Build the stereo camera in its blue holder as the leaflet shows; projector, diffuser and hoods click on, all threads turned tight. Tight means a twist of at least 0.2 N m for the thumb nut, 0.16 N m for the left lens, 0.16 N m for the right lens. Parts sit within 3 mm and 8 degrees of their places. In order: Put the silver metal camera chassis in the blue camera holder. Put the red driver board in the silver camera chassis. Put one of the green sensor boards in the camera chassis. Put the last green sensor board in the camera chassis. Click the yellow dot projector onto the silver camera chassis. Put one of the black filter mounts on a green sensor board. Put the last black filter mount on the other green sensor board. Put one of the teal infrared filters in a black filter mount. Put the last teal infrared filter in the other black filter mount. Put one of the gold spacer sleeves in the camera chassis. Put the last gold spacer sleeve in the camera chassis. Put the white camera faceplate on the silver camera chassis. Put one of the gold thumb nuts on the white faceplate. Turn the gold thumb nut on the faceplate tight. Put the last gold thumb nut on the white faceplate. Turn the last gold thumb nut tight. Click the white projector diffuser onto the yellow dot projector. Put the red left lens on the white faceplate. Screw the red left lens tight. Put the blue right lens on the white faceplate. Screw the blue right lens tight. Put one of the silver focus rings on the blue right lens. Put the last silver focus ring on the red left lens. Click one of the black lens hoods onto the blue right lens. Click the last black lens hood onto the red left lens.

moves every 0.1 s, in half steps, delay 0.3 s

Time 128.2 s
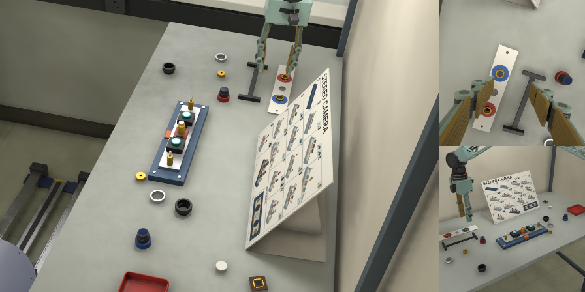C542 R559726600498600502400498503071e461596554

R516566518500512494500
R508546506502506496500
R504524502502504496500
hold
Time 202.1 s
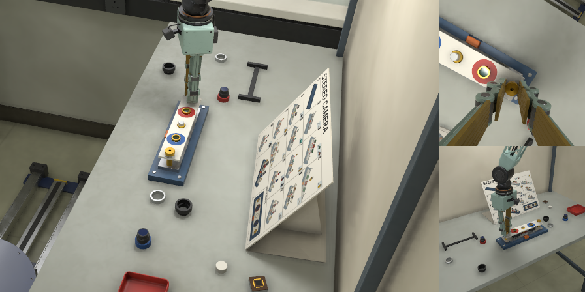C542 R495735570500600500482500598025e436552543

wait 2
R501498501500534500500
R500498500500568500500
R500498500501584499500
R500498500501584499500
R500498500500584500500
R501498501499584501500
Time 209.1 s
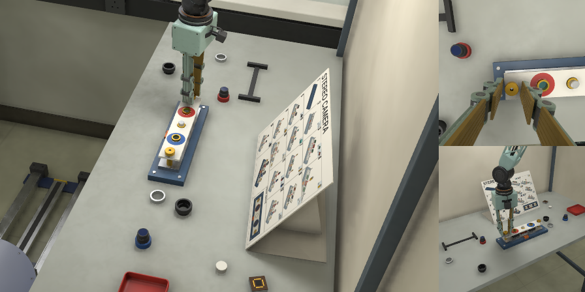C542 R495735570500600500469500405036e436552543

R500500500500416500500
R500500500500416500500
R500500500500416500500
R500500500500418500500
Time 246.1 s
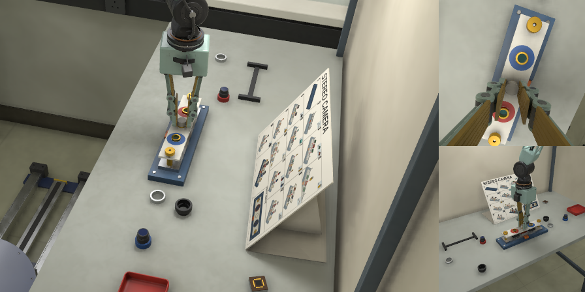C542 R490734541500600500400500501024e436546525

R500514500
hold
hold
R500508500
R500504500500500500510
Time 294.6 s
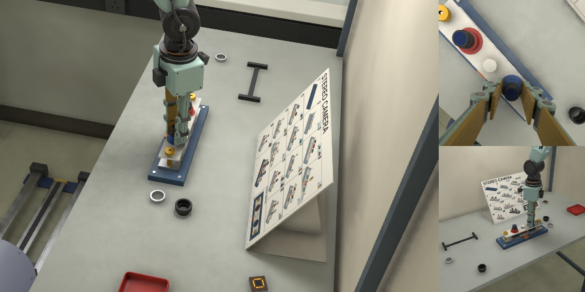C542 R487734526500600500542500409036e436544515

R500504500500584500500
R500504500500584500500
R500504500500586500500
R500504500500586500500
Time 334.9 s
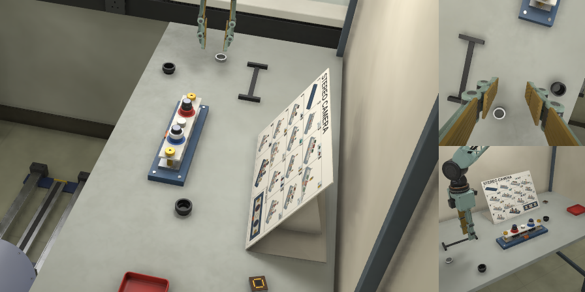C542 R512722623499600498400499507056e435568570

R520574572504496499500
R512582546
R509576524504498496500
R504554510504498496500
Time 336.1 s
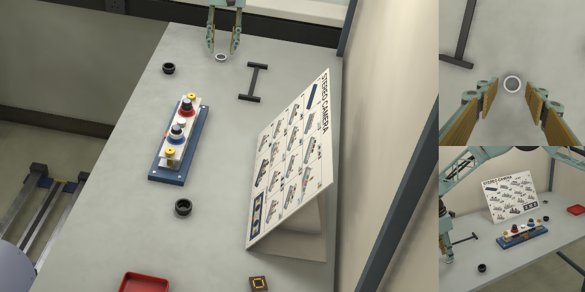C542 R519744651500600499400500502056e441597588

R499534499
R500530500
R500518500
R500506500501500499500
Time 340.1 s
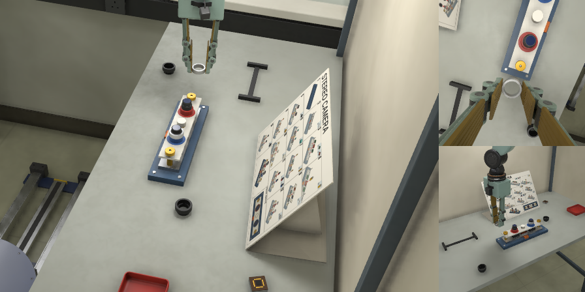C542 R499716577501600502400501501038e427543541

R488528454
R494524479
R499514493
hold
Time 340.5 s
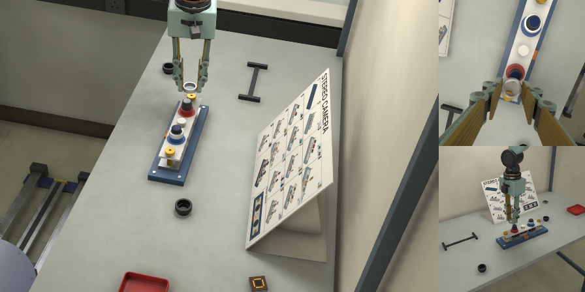C542 R494719558501600502400501502038e427539531

R500500500
hold
hold
R499504501
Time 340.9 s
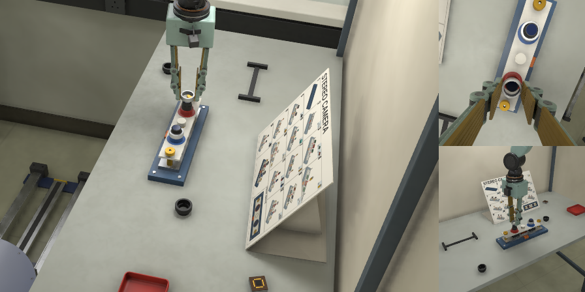C542 R493722555500600500400500501038e429541531

R500510503
R500512503
R499512501
R499510501
R500512500
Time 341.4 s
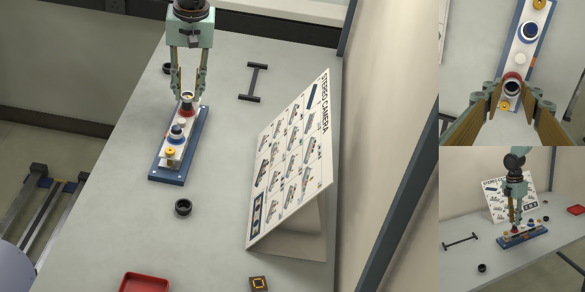C542 R493723555500600500400500502038e429541531

R500512500
R500512500
R500512500
R499512499
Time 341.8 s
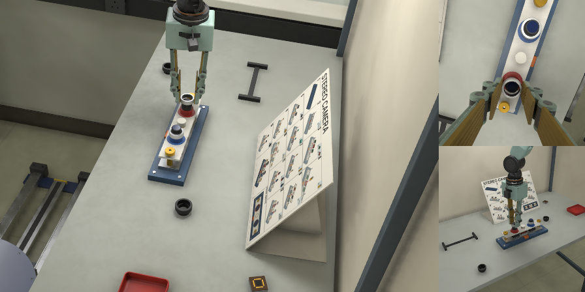C542 R493725555500600500400500502038e431543532

R499512499
R500512500
R500512500
R500512500
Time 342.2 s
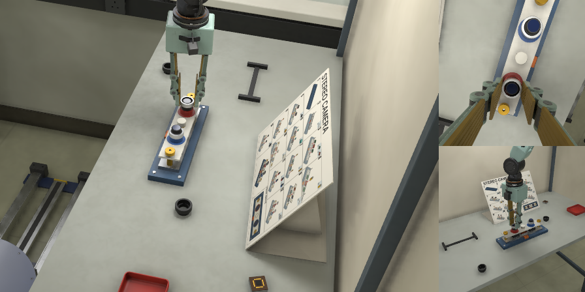C542 R493728555500600500400500502038e432544533

R500510500
hold
hold
R500502500500500500511
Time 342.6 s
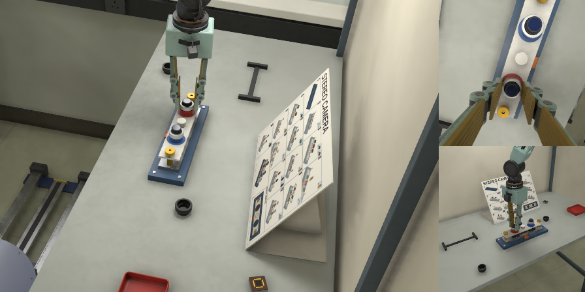C542 R493731555500600500400500502038e434546533

hold
hold
hold
hold
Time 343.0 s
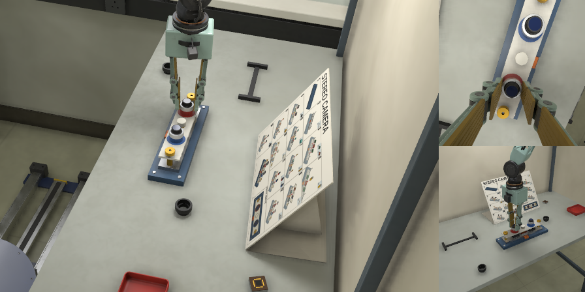C542 R493731555500600500400500501038e434546533

hold
R500488500
R500474494500500500510
R501460472
R501458442
R502468414
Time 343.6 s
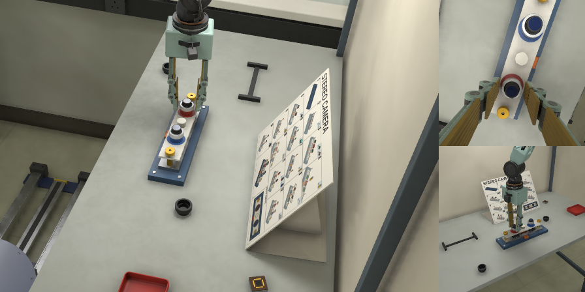C542 R492731555500600500400500501049e434546533

R503480397
R502494387
R502498384
R502500384
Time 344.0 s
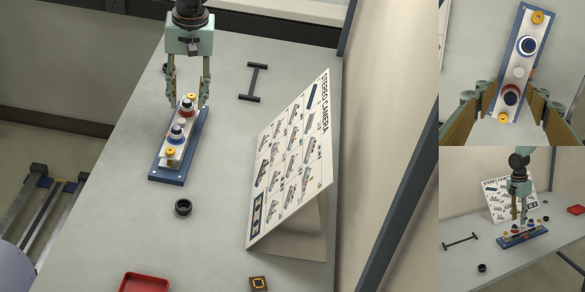C542 R493723544501600500400501501059e430540525

R502500384
R503500385
R503502385
R503508385
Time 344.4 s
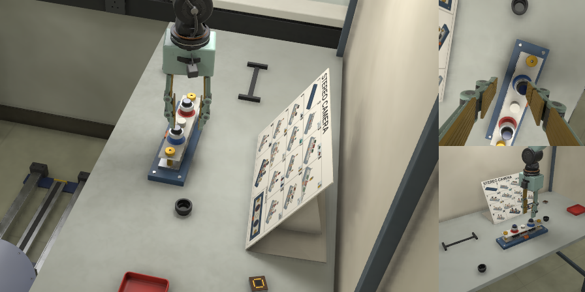C542 R493722521500600502400500501059e431537509

R503518388
R503538397
R502560411
R503574438
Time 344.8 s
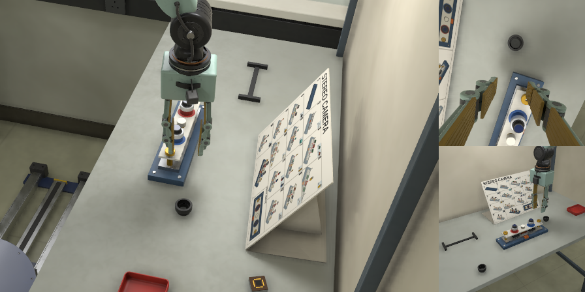C542 R494722500500600502400500501059e432537494

R501574466
R501558486
R502538496
R500518500
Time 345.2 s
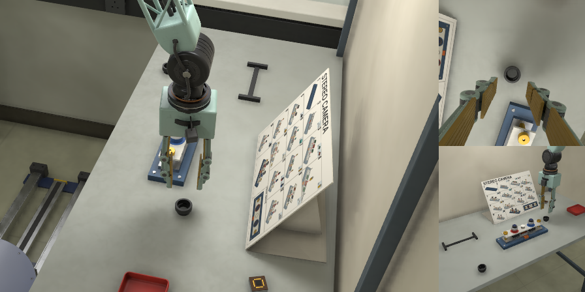C542 R495733479500600502400500502059e439544482

hold
hold
hold
R499508501
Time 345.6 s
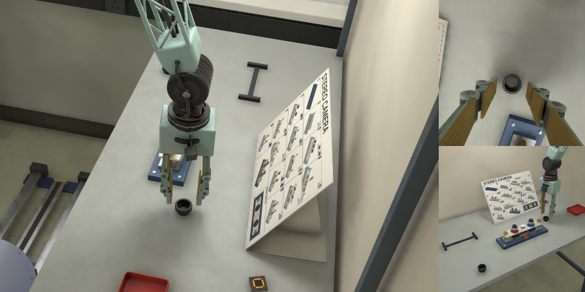C542 R495742477500600501400500501059e445550481

R499518501
R499530501
R500534500
R500530500
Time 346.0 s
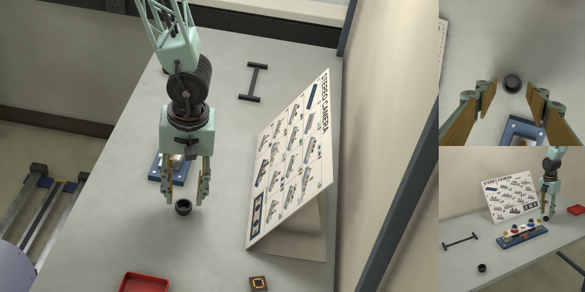C542 R495742477500600500400500501059e445551481

R500520500
hold
hold
hold
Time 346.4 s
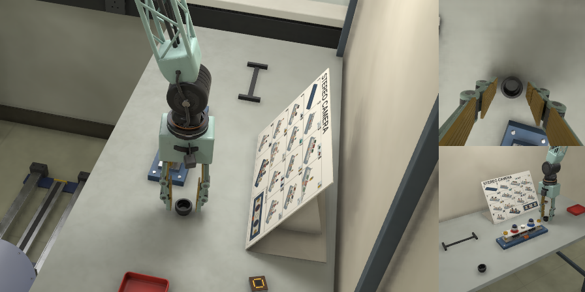C542 R494749477500600500400500501059e449555481

R500500500500500500460
R500500500500500500460
R500500500500500500460
R500500500500500500460
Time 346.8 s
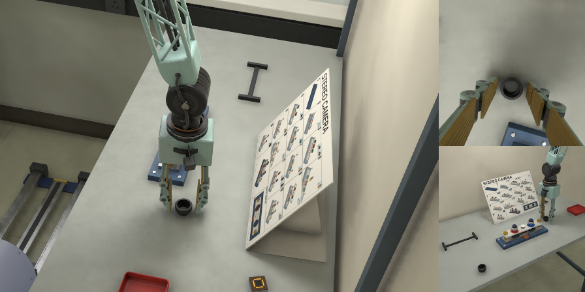C542 R494750477500600500400500501059e450556481

R500500500500500500460
R500500500500500500490
R500500500500500500490
R500500500500500500490
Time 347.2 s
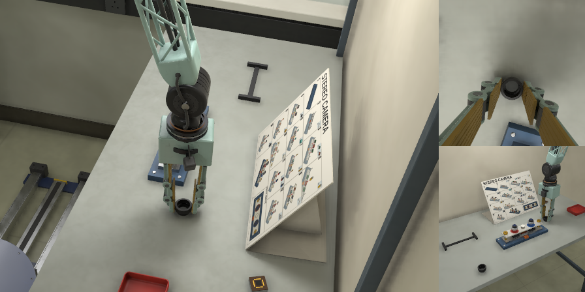C542 R494750477500600500400500501042e450556481

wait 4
R500486500
R500468500
R498438504
R498414510
R496396522
R494394535
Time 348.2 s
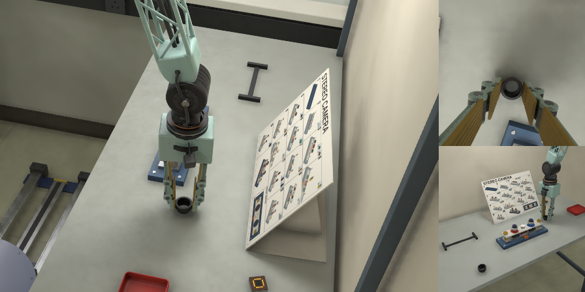C542 R494747477500600500400500501041e448554481

R491408558
R488422579
R487450599
R485476611
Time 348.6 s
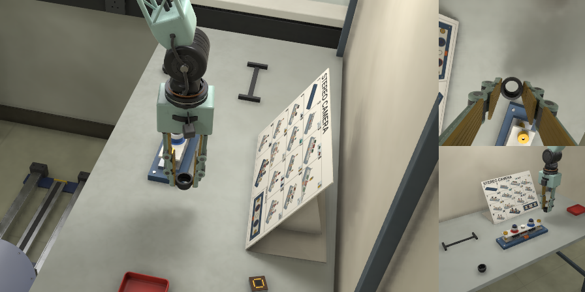C542 R494727481502600500400502502041e434540485

R484496618
R484504615
R484512604
R489518589
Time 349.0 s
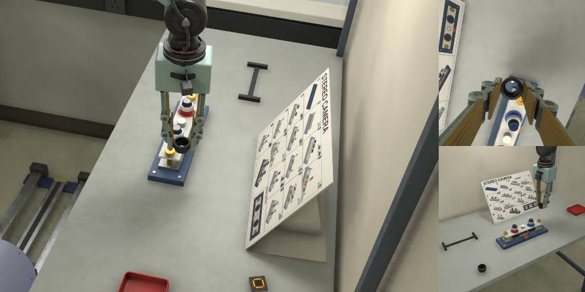C542 R491715500501600499400501502041e426532498

R492522559
R496522531
R498516510
R500506503
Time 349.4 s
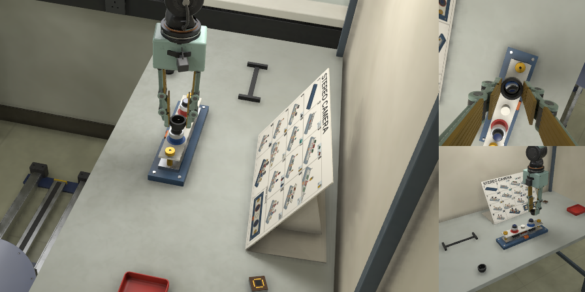C542 R488717521500600498400500502041e425533511

hold
hold
hold
R500504500
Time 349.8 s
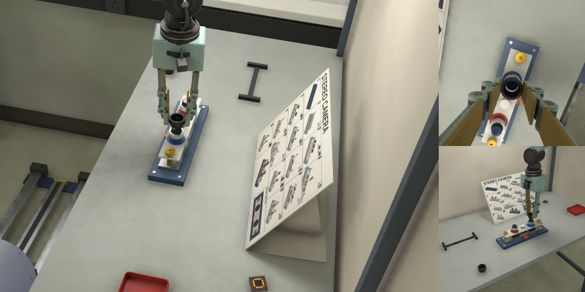C542 R487720525500600500400500502041e427535513

R500510503
R498512504
R499512501
R500512500
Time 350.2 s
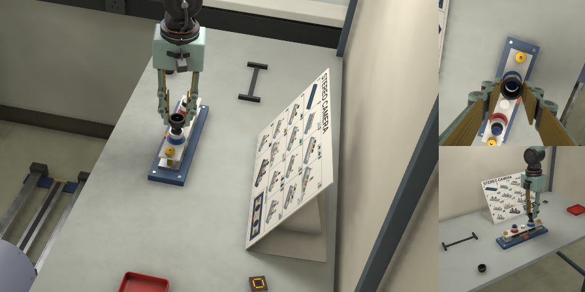C542 R487720525500600500400500501041e427535513

R500512500
R500512500
R500514500
R500516500
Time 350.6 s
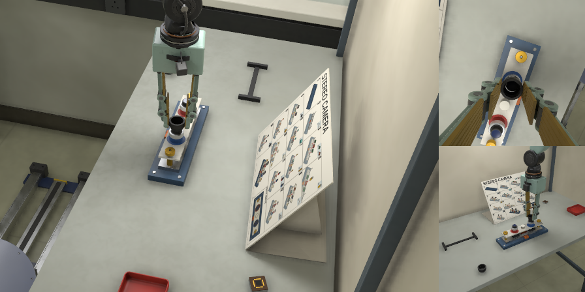C542 R487723526500600500400500501041e429536514

R500512500
R500510500
R500514500
R500516500
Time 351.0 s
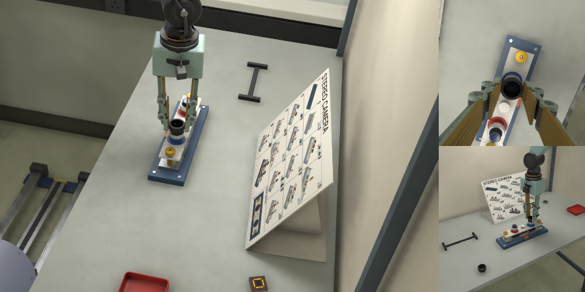C542 R487726526500600500400500501041e430538514

hold
hold
hold
R500506500
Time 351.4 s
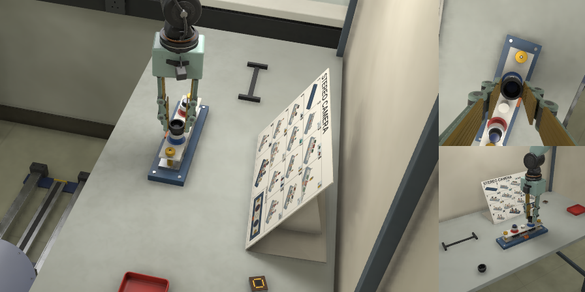C542 R487726526500600500400500501041e431538514

R500502500500500500510
hold
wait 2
R500498500
hold
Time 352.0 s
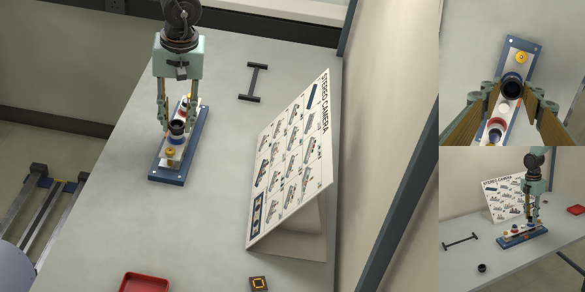C542 R487727526500600500400500501050e431538514

hold
R500488500
R500474503500500500508
R498454518
R496444539
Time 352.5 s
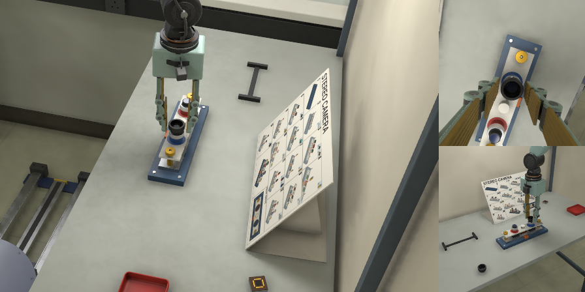C542 R487726526500600500400500501051e431538514

R491454570
R490474596
R491492611
R490498613
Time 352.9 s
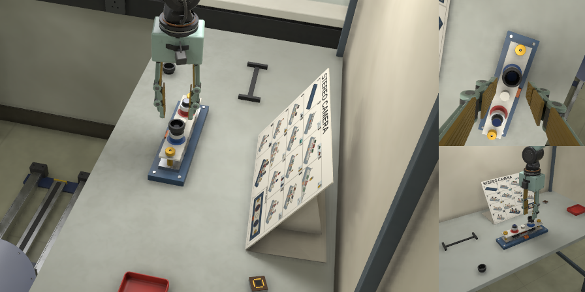C542 R486716531501600500400501501059e425533515

R488500611
R490502613
R487502613
R487502613
